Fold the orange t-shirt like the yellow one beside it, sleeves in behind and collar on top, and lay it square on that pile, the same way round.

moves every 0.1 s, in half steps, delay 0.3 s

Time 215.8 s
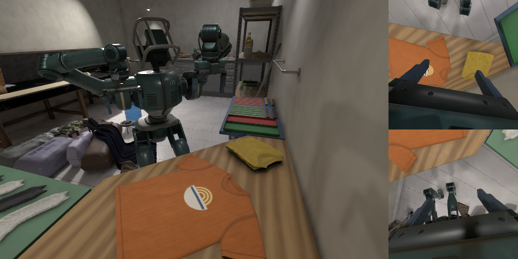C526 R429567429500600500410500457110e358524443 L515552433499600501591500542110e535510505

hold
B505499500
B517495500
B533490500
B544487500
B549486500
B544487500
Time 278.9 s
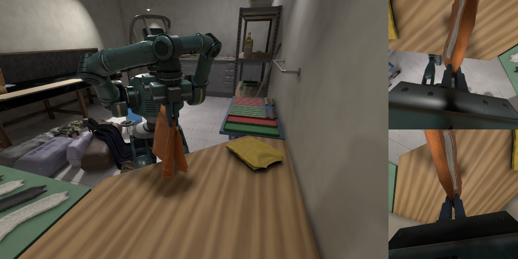C526 R483560378500600500593500536008e418522408 L471561411500600500407500464008e518508470

R506500490500514500500 L522500495500514500500
R507500488500514500500 L525498494500514500500
R507500488500516500500 L525500494500514500500
R507500488500516500500 L529500492500516500500
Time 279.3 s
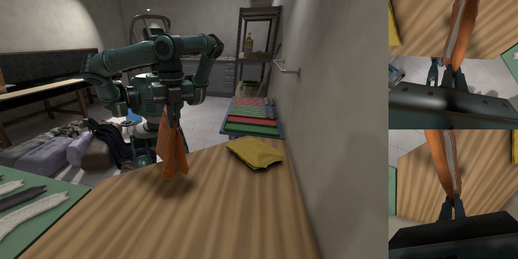C526 R484560376500600500596500528008e420523409 L475560410500600500404500472008e521509469

R507498488500518500500 L530500490500518500500
R509498486501518498500 L531498491499518497500
R509500486499520497500 L532498490500520496500
R509500486499520494500 L534498488502520494500
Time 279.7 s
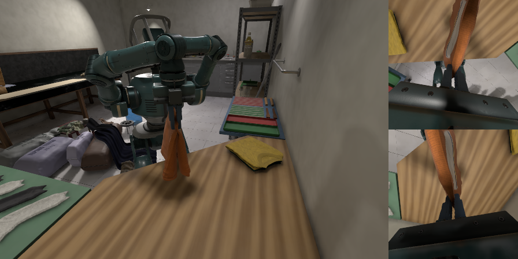C526 R486559373500600500599500516008e424524409 L480560408499600500401500483008e525510469

R510500488500520493500 L536500487500520493500
R510498488501522491500 L535498489499522490500
R511498486500522488500 L538498488500522488500
R510498485498522485500 L537498486500522486500
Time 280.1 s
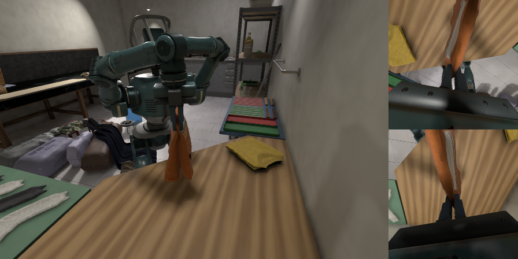C526 R488559370504600500600496502008e426525409 L487560406503600500400503497008e527512468

R510500485497524482500 L538500484499524483500
R510498488497524482500 L538500484498524480500
R512498489496524481500 L539498482497524479500
R512498489494524480500 L541498483495524478500
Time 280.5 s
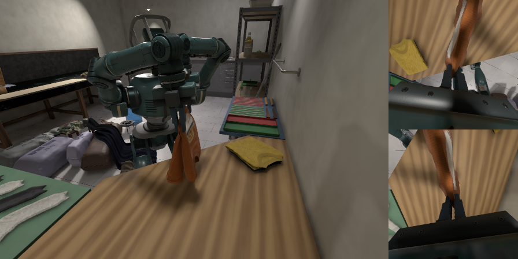C526 R490559368514599498598486486008e422525408 L495560403513599498402513514008e528513468

R510498488493524477500 L539498482492524479500
R512498489493524477500e460486501 L539498482492522479500e501490513
R512498489491524477500e461484502 L541498481491524477500
R513496491489524479500 L539498480491524477500
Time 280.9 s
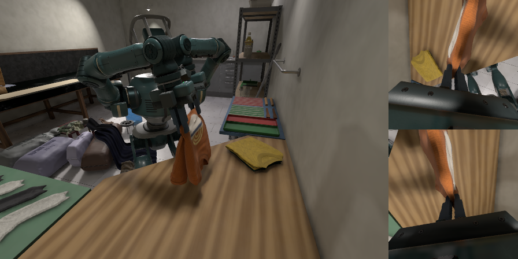C526 R493559365527596491591471470008e415524406 L504560399527596491409528530008e528512468

R511496490489524479500 L539498480491524477500
R513500491489522479500 L537498478489522479500
R511500493488522478500 L537498478487524480500
R511498493488522481500 L537498478488522481500
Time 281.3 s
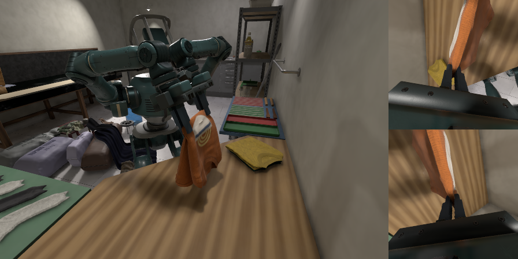C526 R495559363539590479579455458007e408521407 L512560395539590480421544542008e529510471

R511498493487524483500 L534498479487522483500
R513498494488522485500 L534500479488522485500
R514498497489520488500 L533500481488522485500
R512498496489520488500 L532498480490520486500
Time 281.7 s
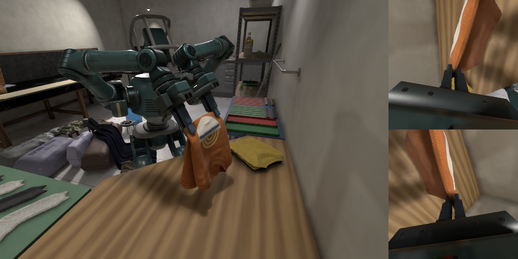C526 R498559362547581464564441451007e403518409 L519559390546581465435558549008e533510474

R512498496489520488500 L530498479490520489500
R512498496491520492500 L529498480491518492500
R514498497493520493500 L528500482493518493500
R513500499494518494500 L525500483494516494500
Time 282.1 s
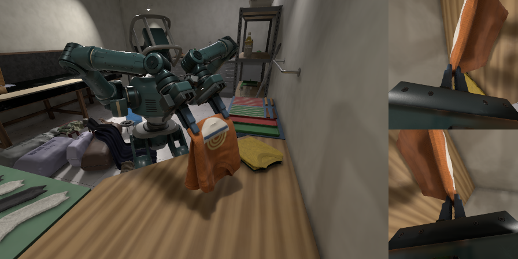C526 R500558361547573451551432447007e404514412 L526559386547574451449568553008e539510477

R510498499493516496500 L522500483494516494500
R510498499495514497500 L522498483495516497500
R510498499495514497500 L521498485497514498500
R510498499497512498500 L518498486497512498500
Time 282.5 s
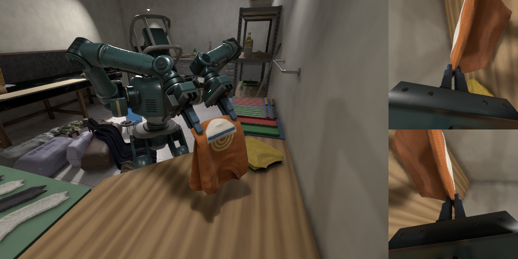C526 R503558361543569442541428445007e410510416 L531559382544569442459572555008e544512479

R508500498498512499500 L515500488498510499500
R506500499500510500500 L514500490498510499500
R506500499500508500500 L513500491498508499500
R504500500 L508500495
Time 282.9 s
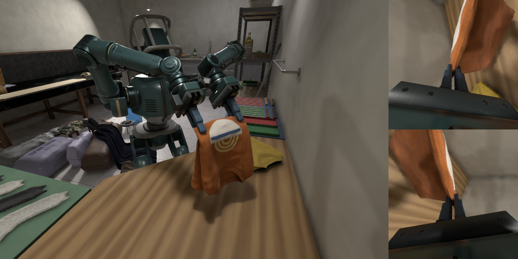C526 R505558360539567436535426443007e414509419 L535559379539567437465574557008e548515481

L501498498500502500500
hold
L500500500
hold
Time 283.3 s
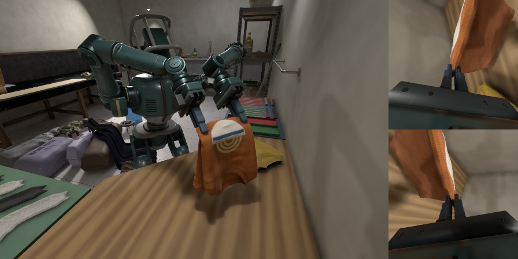C526 R506558360536567435533426442007e417509420 L537559378537567435467574558008e550516481

hold
B499501500
B498505500
B496509500
B494514500
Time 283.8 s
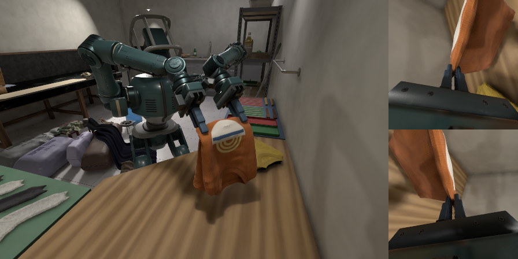C526 R506558360536567435533426442007e417509420 L537559378536567435467574558008e550516481

B492519500
B491523499
B489527499
B487530500
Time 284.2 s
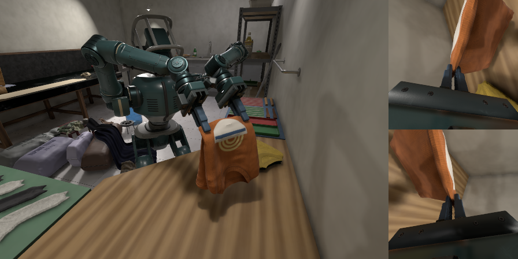C526 R509558364536567435533426442007e421509424 L540559381537567435467574558008e554516486

B486532500
B486534500
B485536499
B484539499
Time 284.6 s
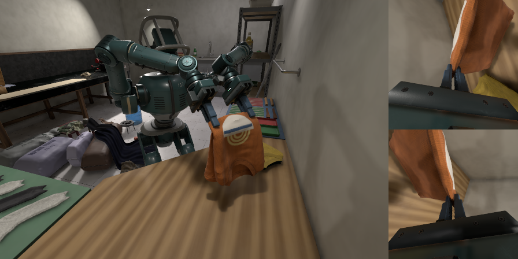C526 R517558373536567435533426442007e429509434 L548559391536567435467574558008e562516495

B483540499
B484540500
B484538500
B484537499
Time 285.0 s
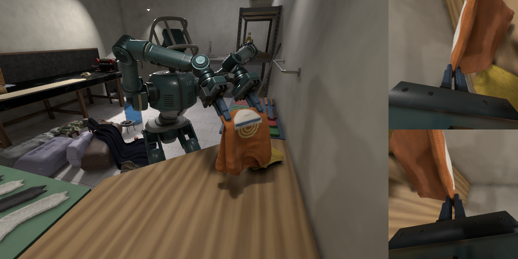C526 R528558385536567435533426442007e441509447 L559559403536567435467574558008e574516508

B485536499
B486534500
B487532500
B488528500
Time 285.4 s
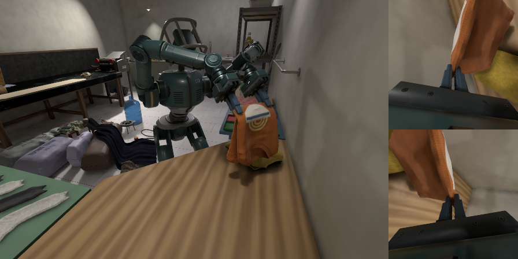C526 R539558398536567435533426442007e452509460 L571559416536567435467574558008e585516520

B490525499
B491521499
B493516500
R498500499 B495512500
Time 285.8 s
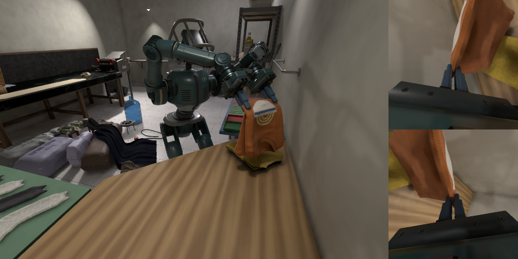C526 R549558409536567435533426442007e461509469 L580559426536567435467574558008e594516530

B497507500
hold
hold
hold
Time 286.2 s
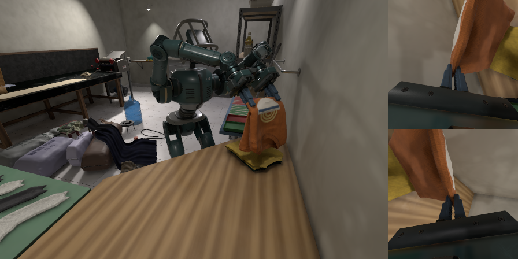C526 R553558414536567435533426442007e465509474 L585559431536567435467574558008e598516534

hold
hold
hold
hold
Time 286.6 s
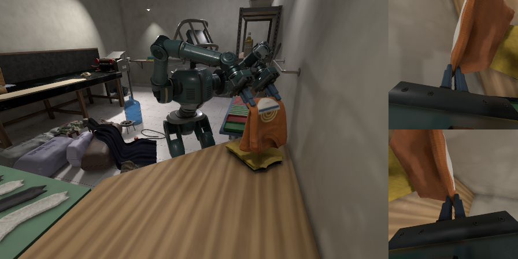C526 R553558414536567435533426442007e465509474 L585559431536567435467574559008e598516534

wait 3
R502500497 L501500498
R504502493 L501500494
R507504488 L506502487
R509504482 L508504479
R511506474 L512506472
R515508469 L515506469
